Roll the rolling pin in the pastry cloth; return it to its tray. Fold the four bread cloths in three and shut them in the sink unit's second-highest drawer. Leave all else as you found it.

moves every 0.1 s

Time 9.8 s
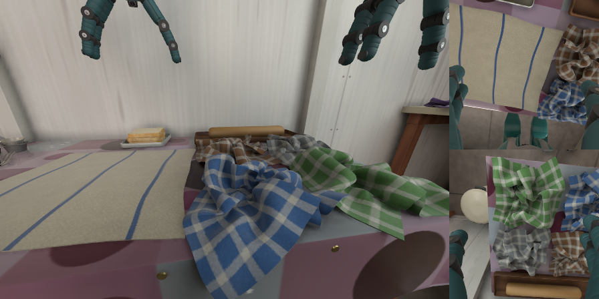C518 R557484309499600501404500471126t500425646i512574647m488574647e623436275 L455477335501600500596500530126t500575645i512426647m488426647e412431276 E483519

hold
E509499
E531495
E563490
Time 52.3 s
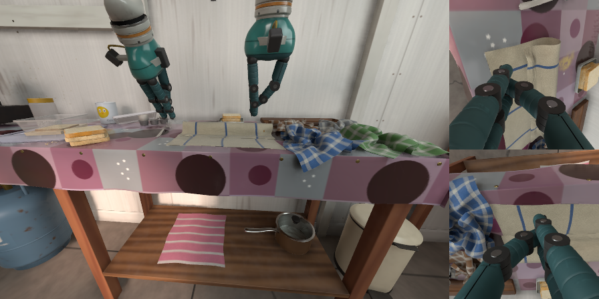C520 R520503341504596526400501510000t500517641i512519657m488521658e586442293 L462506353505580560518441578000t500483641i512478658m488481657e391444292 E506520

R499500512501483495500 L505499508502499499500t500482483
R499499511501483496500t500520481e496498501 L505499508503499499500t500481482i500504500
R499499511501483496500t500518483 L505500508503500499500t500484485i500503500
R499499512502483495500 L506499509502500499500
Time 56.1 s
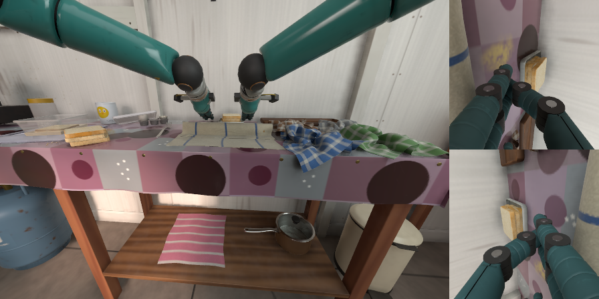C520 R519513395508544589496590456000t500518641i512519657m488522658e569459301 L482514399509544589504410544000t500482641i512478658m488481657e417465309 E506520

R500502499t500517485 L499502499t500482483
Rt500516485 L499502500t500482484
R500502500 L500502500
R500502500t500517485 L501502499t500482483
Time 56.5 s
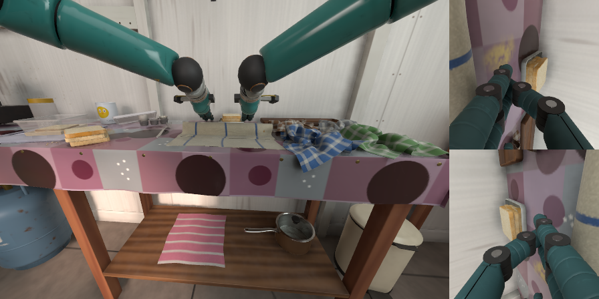C520 R520514395508544589496590456000t500518641i512519657m488522658e569459301 L482515398509544589504410544000t500482641i512478658m488481657e417466309 E506520

R500502499t500516485 L500502499t500482484
R500502499 L500502499
R500502499t500517485 Lt500482483
R500502500t500516485 L500502500t500482484
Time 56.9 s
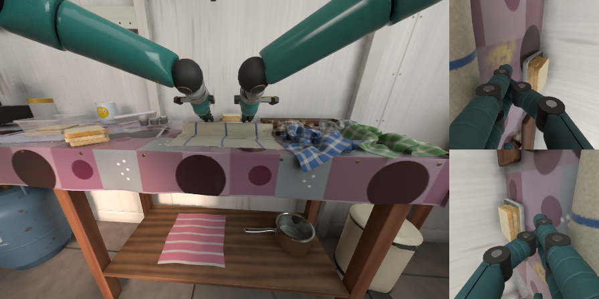C520 R520515394508544589496590456000t500518641i512519657m488522658e569459301 L482516398509544589504410544000t500482641i512478658m488481657e417466309 E506520

R500502500 L500502500
R500502499t500517485 L500502499t500482483
Rt500516485 L500501499t500482484
hold
Rt500517485 Lt500482483
Rt500516485 Lt500482484
hold
Rt500517485 Lt500482483
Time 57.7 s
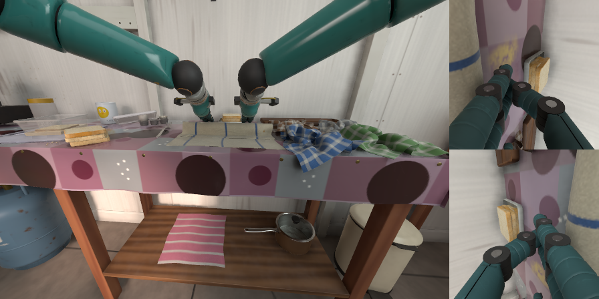C520 R520515394508544589496590456000t500518641i512519657m488522658e569460301 L482517398509544589504410544000t500482641i512478658m488481657e417467309 E506520

R500501500t500516485 L500501500t500482484
L500502500
R500502499t500517485 L500503499t500482483
R500502499t500516485 Lt500482484
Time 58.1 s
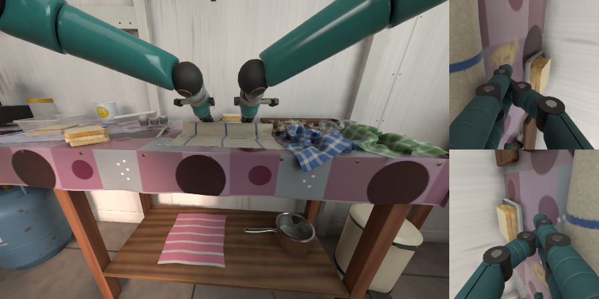C520 R520516394508544589496590456000t500518641i512519657m488522658e569460301 L482517398509544589504410544000t500482641i512478658m488481657e417467309 E506520

R500502499 L500502499
R500502500t500517485 L500502499t500482483
R500502500t500516485 L500502499t500482484
R500502499 L500502500
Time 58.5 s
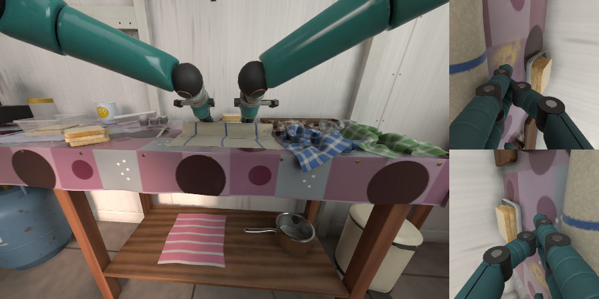C520 R520517394508544589496590456000t500518641i512519657m488522658e569461301 L482518397509544589504410544000t500482641i512478658m488481657e417468309 E506520

R500502499t500517485 L500502500t500482483
R500502499t500517486i500494499m500496500 L500502499t500481485i500505499m500506499
R500502500t500518487i500493499m500495499 L500502499t500481486i500507499m500507499
R500502500t500519487i500492499m500493499 L500502499t500480486i500509499m500508499
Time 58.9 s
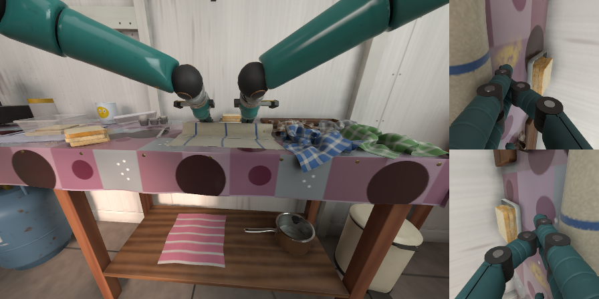C520 R520517394508544589496590456000t500519641i512520657m488520657e569461301 L482519397509544589504410544000t500481642i512478658m488480657e417468309 E506520

R500503499t500519487m500492499 L500502500t500480486i500511499
Rt500518488i500491499m500492499 Lt500480486i500513498m500509499
Rt500517488m500489498 Li500515498m500511498
Rt500516489i500489498m500485498 Lt500482487i500517497m500513498
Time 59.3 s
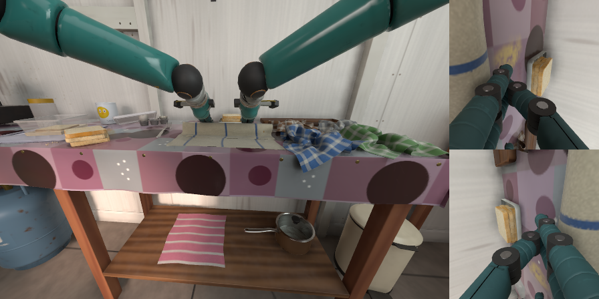C520 R520517394508544589496590456000t500521642i512521658m488521658e570461301 L482518397509544589504410544000t500479643i512478658m488480657e417468309 E506520

Rt500520486m500484497 Li500519496m500515497
R500504502t500519486m500483497 L500503501t500482487i500518497m500516497
R500504506t500518487i500490499m500480496 L500503505t500482488i500511499m500517496
R501505508t500517488i500486497m500479495 L501504509t500482488i500509499m500517495
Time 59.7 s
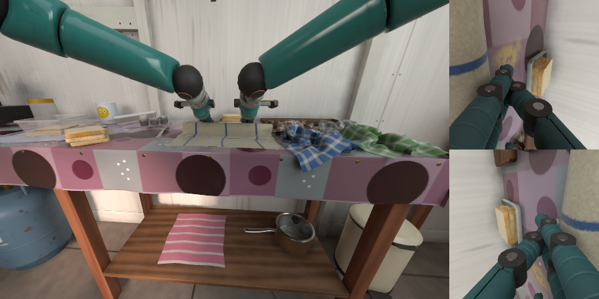C520 R520517395508544589496590456000t500522643i512522658m488521658e569461301 L482519399509544589504410544000t500480644i512479658m488483657e417468310 E506520

R501505509i500483497m500477494 L501504510t500484489m500518495
R501505510t500517488i500484497m500477494 L501505510m500516495
R501506510t500515490i500483497m500473492 L501506510t500486490i500510499m500519495
R501506510i500480495m500472491 L501507510m500520495
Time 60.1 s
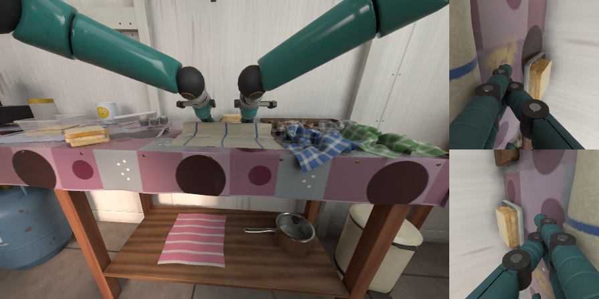C520 R520518400508544589496590456000t500522643i512520657m488517657e567463301 L483519403509544589504410544000t500479644i512477658m488484656e420469310 E506520

R501506510i500481496m500472491 L501507510m500520494
R501506510i500489498m500472491 L501506510t500485490m500521494
R501506510501500499500i500488498m500472490 L501505510m500519495
R501506510i500487497m500471490 L501505510t500485490
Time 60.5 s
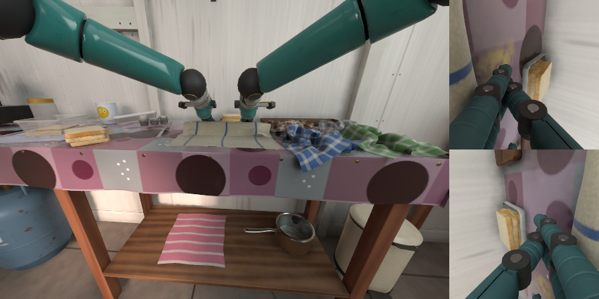C520 R520518403508544589496590456000t500522643i512520657m488515656e564465302 L483520407509545589504411545000t500479644i512478658m488485656e423470311 E506520

R501505510i500485497m500470490 L502505510t500486491m500519495
R500505510i500486497m500472491 L502505510m500521494
R501505510i500485497m500471490 L501504510m500522494
R500504508i500484497m500469489 L501504509m500523493
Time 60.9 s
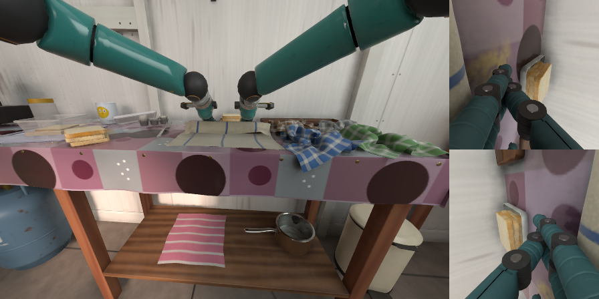C520 R521519408509544589496590456000t500522643i512519657m488514656e561468302 L483521411509545589504411545000t500479644i512477658m488484656e426472311 E506520

R500503504i500482496 Lm500524493
Ri500481496m500468489 Lm500525493
Ri500480495m500471490
Rt500517488i500479495m500470490 Lm500526492
Rt500516489i500481495 Lm500528491
Ri500480495m500469490 L501502500501500500500m500529491
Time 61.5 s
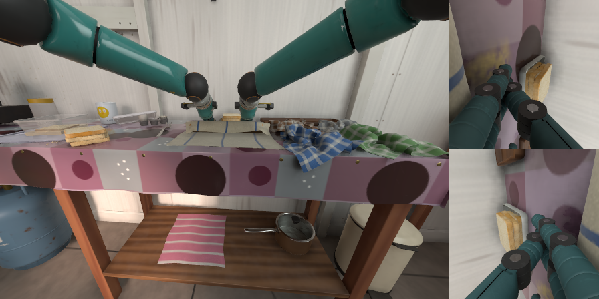C520 R521520409509544589496590456000t500521643i512517657m488514656e560468302 L483521412509545589504410544000t500479644i512477658m488485656e427472312 E506520

Rt500517488i500476494m500468489 Lm500529491
Rt500516489i500475493m500472491 L500502499m500530490
R499501496i500477494m500489498 L500501496m500531490
R499500492i500475493m500492498 L500500493m500532489
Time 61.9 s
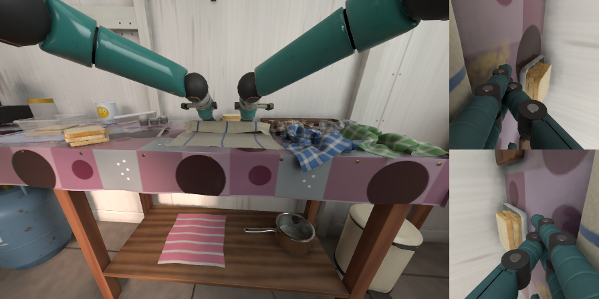C520 R521520408509544589496590456000t500521644i512516657m488514656e560468302 L483521412509544589504410544000t500479644i512477658m488486656e426472311 E506520

R499500491i500474493m500492498 L499500491m500533488
R499500491t500517488i500473492m500490498 L499500491i500511498m500534488
R499500491t500516489i500472492m500488497 L499500491i500513498m500534487
R499500491i500488498m500487497 L499500491i500512498m500534487
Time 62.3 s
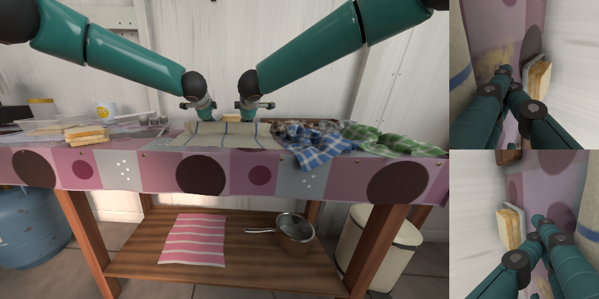C520 R521519404508544589496590456000t500521643i512517657m488517657e564466302 L483521407509544589504410544000t500480644i512478658m488488656e423472311 E506520

R499500491t500517488i500493499 L499499491i500510499m500534487
R499500491t500515490i500494499m500484496 L499500491i500509499m500533487
R499500491i500492499m500482496 L499500491
R499500491i500493499m500481496 L499499491i500509499m500533487
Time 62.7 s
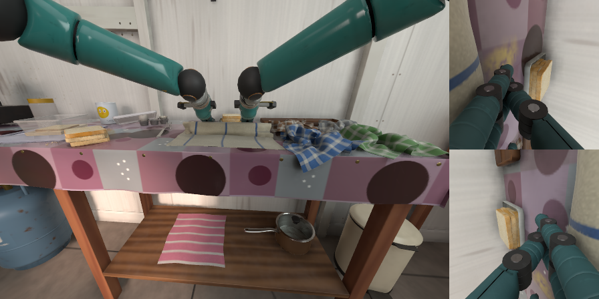C520 R520518400508544589496590456000t500523643i512522658m488517657e566464301 L483520403509544589504410544000t500480644i512479658m488490656e420471310 E506520

R499500491i500494499m500480495 L499500492i500511498
R499499491i500492499m500481495 L499500492i500512498
R499499491i500488498m500484496 L498499491i500513497m500513496
R499499492i500485497m500492499 L498500492i500514497m500505499
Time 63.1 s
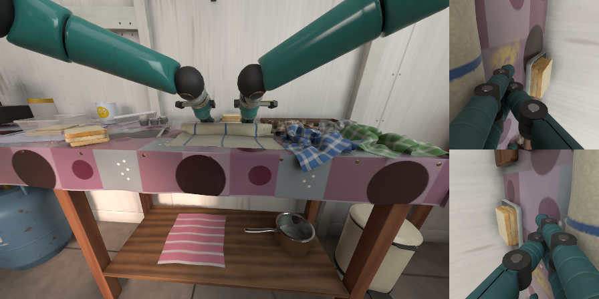C520 R520517396508544589496590456000t500523643i512522657m488517657e569463301 L482519399509544589504410544000t500480644i512481657m488489656e418470309 E506520

R499500496i500484497m500490498 L499501496i500514497m500503499
R500501499i500482496m500488498 Li500515496m500504499
R500501500t500514490i500480495m500493499 L500503500i500517496m500504499
Ri500479495m500494499 Li500518495m500507499
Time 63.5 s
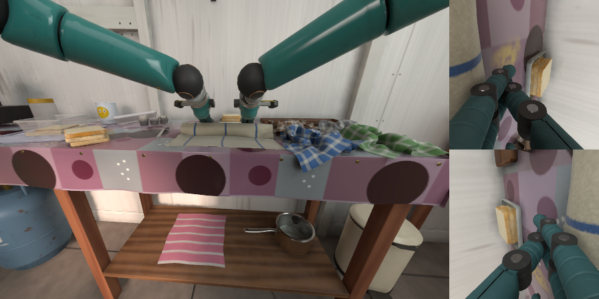C520 R520517395508544590496590456000t500523643i512519657m488519657e569462301 L482518398508544589504410544000t500478643i512482657m488484656e417470309 E506520

Ri500478495m500494499 Li500518495m500508499
Ri500478495m500494499 Li500519495m500509499
R500501497i500476494m500490498 L500502497i500519495m500506499
R499500494i500483496m500488498 L499501494i500520495m500506499
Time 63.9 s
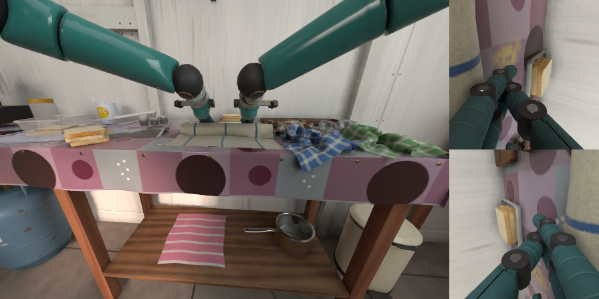C520 R520517394509544590496590456000t500522643i512518657m488518657e570462301 L482518398508544589504410544000t500478643i512484656m488483657e417470309 E506520

R499500492t500516489i500492499m500487498 L499501492i500521494m500505499
R499500492t500515490i500494499m500486497 L499500492i500522494m500506499
R499499492i500492499m500486497 L499500492
R499499492i500488498m500489498 L499500492i500523494
